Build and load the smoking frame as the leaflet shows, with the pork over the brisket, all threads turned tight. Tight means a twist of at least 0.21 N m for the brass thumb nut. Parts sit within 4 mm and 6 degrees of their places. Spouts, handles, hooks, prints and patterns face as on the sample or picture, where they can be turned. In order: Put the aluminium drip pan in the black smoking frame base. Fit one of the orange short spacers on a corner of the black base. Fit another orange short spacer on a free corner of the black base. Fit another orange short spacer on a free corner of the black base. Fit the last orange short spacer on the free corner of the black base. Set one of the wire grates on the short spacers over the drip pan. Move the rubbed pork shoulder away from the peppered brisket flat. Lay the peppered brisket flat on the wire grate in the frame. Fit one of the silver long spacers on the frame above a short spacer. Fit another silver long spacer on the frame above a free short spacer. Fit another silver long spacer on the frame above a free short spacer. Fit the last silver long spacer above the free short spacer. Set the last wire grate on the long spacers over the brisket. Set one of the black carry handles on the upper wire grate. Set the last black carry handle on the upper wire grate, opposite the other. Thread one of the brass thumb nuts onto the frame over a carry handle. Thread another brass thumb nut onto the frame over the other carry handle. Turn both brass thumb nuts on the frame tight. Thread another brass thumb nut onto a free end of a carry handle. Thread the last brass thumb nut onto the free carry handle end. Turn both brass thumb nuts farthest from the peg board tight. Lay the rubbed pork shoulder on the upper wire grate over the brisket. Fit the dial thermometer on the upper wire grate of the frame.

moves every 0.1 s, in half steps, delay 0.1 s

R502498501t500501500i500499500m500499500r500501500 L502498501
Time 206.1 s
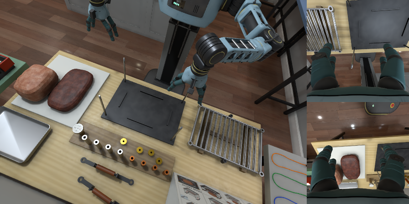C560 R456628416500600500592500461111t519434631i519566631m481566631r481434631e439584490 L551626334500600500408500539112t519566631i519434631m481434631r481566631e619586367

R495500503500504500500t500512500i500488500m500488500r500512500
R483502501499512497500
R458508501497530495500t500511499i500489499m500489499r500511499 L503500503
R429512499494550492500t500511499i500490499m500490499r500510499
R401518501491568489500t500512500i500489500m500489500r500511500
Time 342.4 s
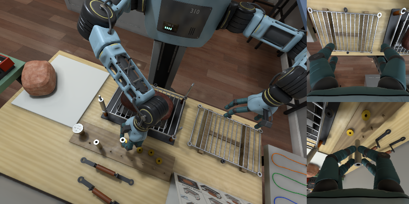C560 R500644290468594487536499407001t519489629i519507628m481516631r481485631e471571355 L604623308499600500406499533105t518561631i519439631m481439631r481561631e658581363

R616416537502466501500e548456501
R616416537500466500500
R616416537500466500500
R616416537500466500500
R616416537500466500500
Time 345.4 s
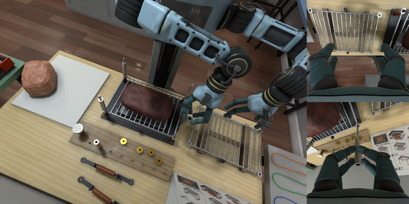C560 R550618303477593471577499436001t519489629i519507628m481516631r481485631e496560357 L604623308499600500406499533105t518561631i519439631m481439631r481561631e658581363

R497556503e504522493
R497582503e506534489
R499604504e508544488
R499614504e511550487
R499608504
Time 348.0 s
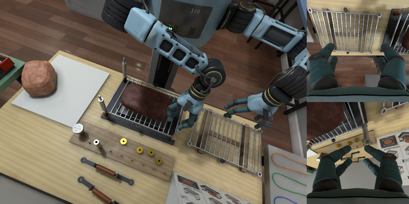C560 R536631304478593471577499437028t519477631i519522631m481523631r481477631e483562356 L604623308499600500406499533105t518561631i519439631m481439631r481561631e658581363

R355512481e393500517
R356520482e398506521
R358528482502502501500e405510525
R358532482
R358536482
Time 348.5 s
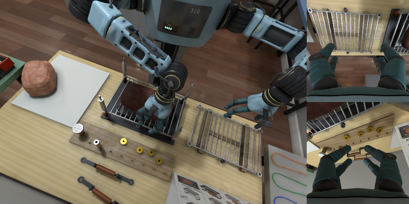C560 R507635299478593472577499436028t519477631i519522631m481523631r481477631e463562360 L604623308499600500406499533105t518561631i519439631m481439631r481561631e658581363

R360538483502500501500
R360540483
R360540483502500501500e434524533
R363540482
R368536483
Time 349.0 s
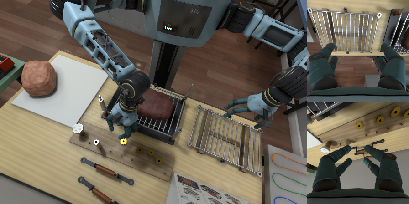C560 R483642295478594473577500436028t519477631i519522631m481523631r481477631e448567367 L604623308499600500406499533105t518561631i519439631m481439631r481561631e658581363

R391530487
R418522492500500500500
R451512496
hold
L501500503
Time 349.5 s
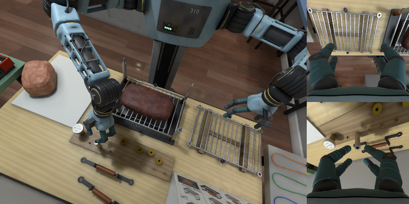C560 R467647293479594473577500436028t519477631i519522631m481523631r481477631e442570370 L604623308499600500406499533105t518561631i519439631m481439631r481561631e658581363

R497500501
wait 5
R502498501
hold
hold
hold
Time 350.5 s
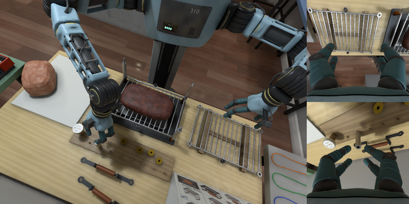C560 R467647293478594473577500436028t519477631i519522631m481523631r481477631e442571370 L604624308499600500406499533105t518561631i519439631m481439631r481561631e658581363

hold
R499512502
R499526502
R499554502
R499576502e515530480
R499580502
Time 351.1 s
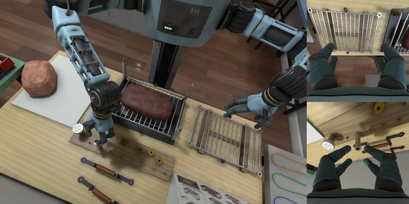C560 R467651293478594474577500436028t519477631i519522631m481523631r481477631e443573369 L604623308499600500406499533105t518561631i519439631m481439631r481561631e658581363

R497570501
R499546502
R499528502t500506500i500494500m500494500r500506500
R499514502t500512500i500488500m500488500r500512500
Rt500507500i500494500m500494500r500507500
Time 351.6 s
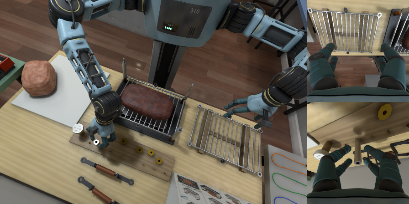C560 R467662292478594473577500436023t519481631i519520631m481520631r481480631e445577367 L604624308499600500406499533105t518561631i519439631m481439631r481561631e658581363

Rt500504499i500493498m500493498r500507498
Rt500503498i500493497m500492497r500508497
Rm500492497
hold
hold
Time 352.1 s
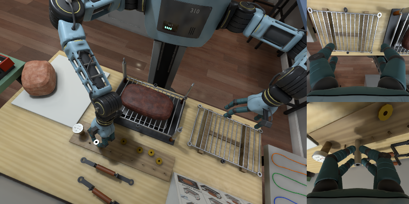C560 R467663292478594473577500436003t519489629i519508629m481515631r481485631e445577367 L604624308499600500406499533105t518561631i519439631m481439631r481561631e658581363

R501484504 L504508499
R504468508 L512522496500502500500
R521442518 L527548490
R544424532 L539572484498504499500
R568412548e504450508 L551592479499504497500
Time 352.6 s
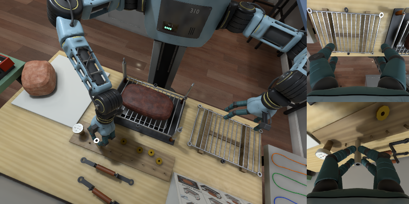C560 R470657294479594473577499436002t519489629i519508628m481515631r481485631e443574368 L607629307499600500406499534105t518561631i519439631m481439631r481561631e659582364

R585410560 L556602477499506497500
R594410567 L557604475
R597412568 L554600476499506497500
R597412570 L544582481
R597414570 L534560486
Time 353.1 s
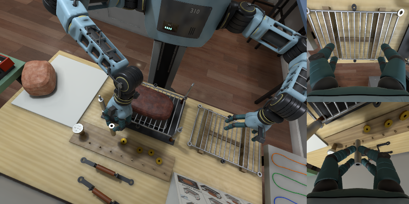C560 R487640306478594473577499436002t519489629i519508628m481515631r481485631e445564370 L617648302500600500407500537105t518561631i519439631m481439631r481561631e660587366

R599416571502498501500e535450495 L519534494498502499500
R601418572502494501500e540448494 L509516499
R602422574502488501500e544450494
R606426575502482501500e544454494
R607432578500474500500e546460494
